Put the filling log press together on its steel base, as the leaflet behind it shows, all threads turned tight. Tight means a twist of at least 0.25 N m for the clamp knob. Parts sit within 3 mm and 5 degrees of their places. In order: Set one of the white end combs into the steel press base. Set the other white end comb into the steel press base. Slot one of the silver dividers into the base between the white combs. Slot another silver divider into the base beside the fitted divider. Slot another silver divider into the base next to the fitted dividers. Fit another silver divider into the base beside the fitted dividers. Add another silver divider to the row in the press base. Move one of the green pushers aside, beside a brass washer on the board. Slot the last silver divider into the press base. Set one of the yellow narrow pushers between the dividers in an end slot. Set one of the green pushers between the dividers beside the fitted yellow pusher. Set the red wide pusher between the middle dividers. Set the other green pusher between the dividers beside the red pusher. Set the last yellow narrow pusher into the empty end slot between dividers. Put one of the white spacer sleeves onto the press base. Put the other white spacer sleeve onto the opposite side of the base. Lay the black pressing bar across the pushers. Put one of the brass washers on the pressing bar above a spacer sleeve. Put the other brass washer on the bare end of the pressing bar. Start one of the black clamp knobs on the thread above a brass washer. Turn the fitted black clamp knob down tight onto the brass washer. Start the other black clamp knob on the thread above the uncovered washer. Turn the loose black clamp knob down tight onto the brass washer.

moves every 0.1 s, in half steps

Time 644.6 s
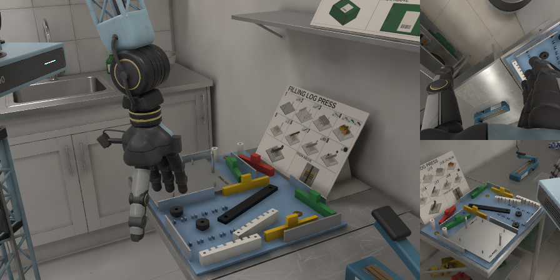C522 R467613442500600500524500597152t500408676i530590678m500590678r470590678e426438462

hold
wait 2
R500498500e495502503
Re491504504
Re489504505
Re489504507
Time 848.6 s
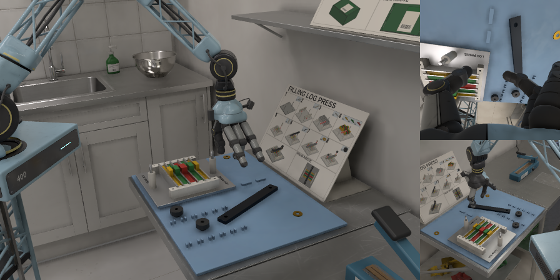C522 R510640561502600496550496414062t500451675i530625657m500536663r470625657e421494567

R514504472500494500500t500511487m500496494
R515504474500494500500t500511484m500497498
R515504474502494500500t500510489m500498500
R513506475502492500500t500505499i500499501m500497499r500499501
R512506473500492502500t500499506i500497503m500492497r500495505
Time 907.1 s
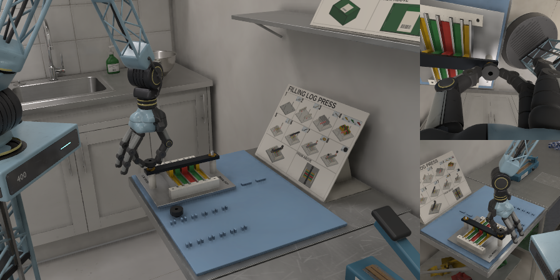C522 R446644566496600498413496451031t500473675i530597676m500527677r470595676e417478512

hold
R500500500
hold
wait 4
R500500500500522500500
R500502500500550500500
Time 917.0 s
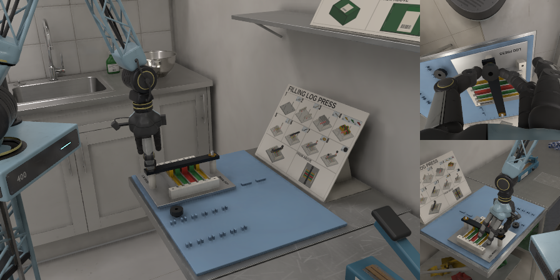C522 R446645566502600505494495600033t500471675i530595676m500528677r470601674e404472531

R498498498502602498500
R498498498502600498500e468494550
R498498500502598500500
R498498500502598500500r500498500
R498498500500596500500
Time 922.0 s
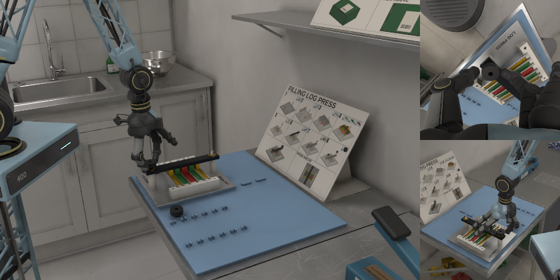C522 R445645565504600504527495596044t500465675i530624657m500533678r470625657e400471538

R502500500498398500500
R502500500498396502500
R502500500498396502500e528508459
R502500500500394502500
R500500502500392500500
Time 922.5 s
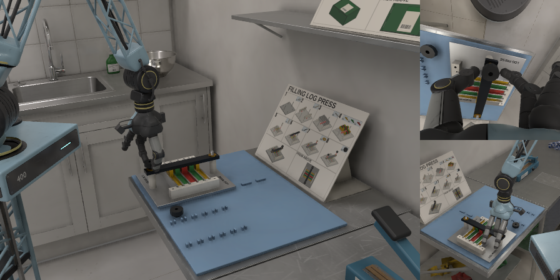C522 R446645566499600504435496576044t500465675i530624657m500533678r470625657e408473526

R502500502500390500500
R500500502498390500500
R500500502498390500500e528514467
R500500502498388502500
R498500502498386502500
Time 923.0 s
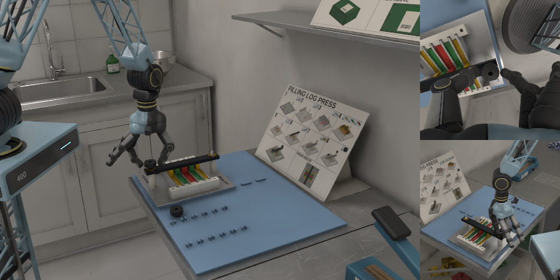C522 R446645566496600500400496492044t500465675i530624657m500533678r470625657e415477516

R498502500500386500500e526516468
R498500502500410500500t500502500m500497500
R498500502500456500500t500504500m500495500
R500500500500488500500
Rt500504500m500501500
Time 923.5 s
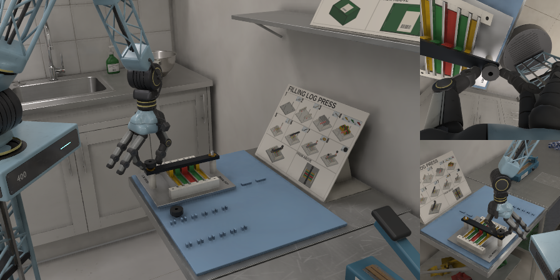C522 R446645566497600497425496434038t500469675i530624657m500530678r470625657e420480510

Rt500504501m500501500
hold
R500500500t500501500m500495499r500499501
R500500500500514500500t500504498i500494505m500490497r500493506
R500500498500536500500i500493506
R502500498500564500500t500506498i500492506m500490498r500492506
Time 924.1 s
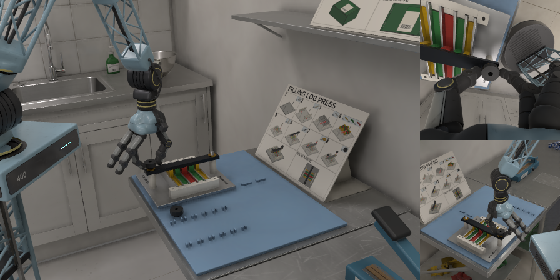C522 R446645566496600498417496444035t500471675i530620661m500529677r470620661e419479512

R502500498502592500500t500507498i500492506m500489497r500492506
R502498498502608500500t500509498i500492506m500486497r500492506
R502498498502614500500t500510497i500492505m500484495r500492505
R502500498500612500500t500512496i500492505m500481494r500492505
R500500498500610500500t500512496i500492505m500480493r500492505
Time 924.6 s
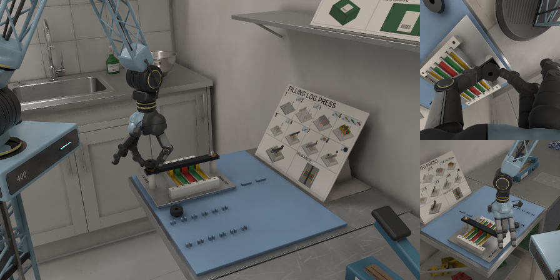C522 R446645566497600503407496536033t500472675i530608669m500528677r470608669e413475520

R500498498500610500500i500492505m500480494r500492505e467486544
R500498498502608498500i500492504r500492505
R500498498502606498500i500493504r500494503
R498498498502606500500i500494503
R498498498500604500500
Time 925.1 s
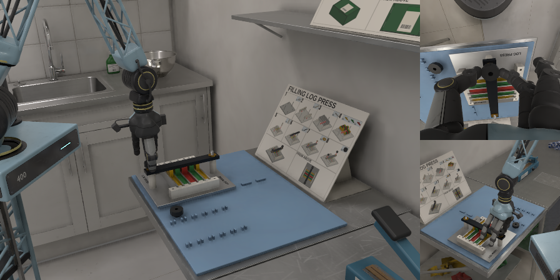C522 R446645566501600505471495596033t500472675i530598675m500528678r470598675e405472530

R498498498500602500500r500498501
R498498500500600500500
R498498500502600500500
R498498500502598500500
R498498500500596500500
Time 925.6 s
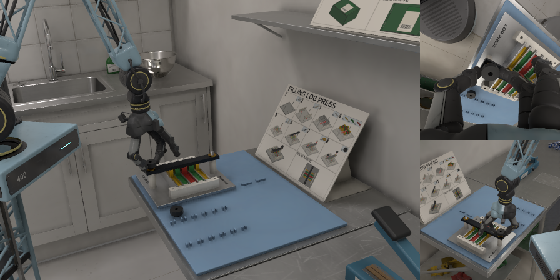C522 R445646566505600503568494573033t500472675i530595676m500528678r470595676e398471541

R498498500500596500500
R498498500500596498500e469504556
R498498500500598498500
R500498502502604500500
R500498502502606500500
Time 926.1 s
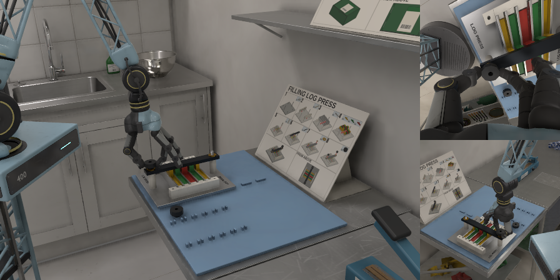C522 R445646566506600498600494500033t500472675i530595676m500528678r470595676e392473555

R500498500502606500500
R500498502500606498500
R500498502500606500500
R502498502502608500500e474518557
R502498502502610500500
